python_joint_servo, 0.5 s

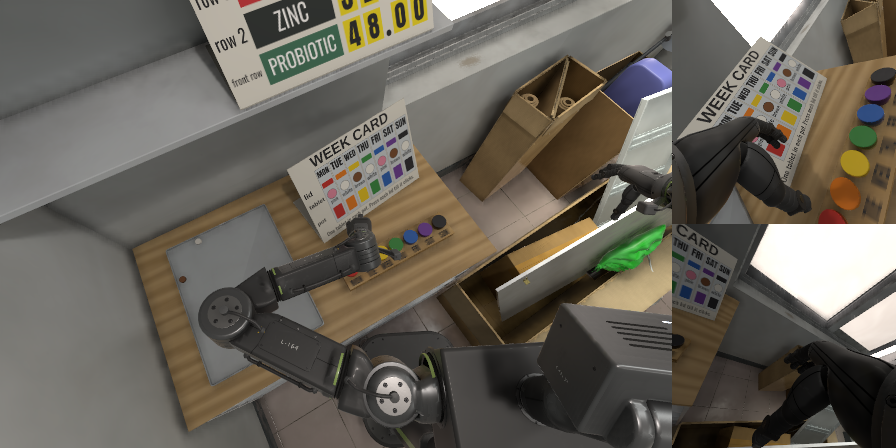R joints 160 81 -131 128 89 -80 45, 419 -314 372, 0 0 -100, 100 0 0, 81, tips 13 -10 103, 18 89 104, 3 90 105, -11 90 102, -24 88 86. L joints 98 70 -107 139 48 -69 76, 427 210 181, 0 0 -100, -100 6 0, 70, tips 12 2 104, 20 -81 105, 5 -81 105, -9 -34 55, -18 -33 50. Torso joints 735. Base. Camera 122 282 1009, 39 0 -92, -6 -100 -3
right.servo_j([2.795, 1.409, -2.293, 2.229, 1.549, -1.399, 0.791])
right.gripper.move(0.081)
right.move_thumb(0.013, -0.010, 0.103)
right.move_index(0.018, 0.089, 0.104)
right.move_middle(0.003, 0.090, 0.105)
right.move_ring(-0.011, 0.090, 0.102)
right.move_little(-0.024, 0.088, 0.086)
left.servo_j([1.706, 1.219, -1.875, 2.434, 0.834, -1.201, 1.325])
left.gripper.move(0.070)
left.move_thumb(0.012, 0.002, 0.104)
left.move_index(0.020, -0.081, 0.105)
left.move_middle(0.005, -0.081, 0.105)
left.move_ring(-0.009, -0.034, 0.055)
left.move_little(-0.018, -0.033, 0.050)
torso.move(0.735)
base.move(0.000, 0.000, 0.000)

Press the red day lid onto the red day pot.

finish()
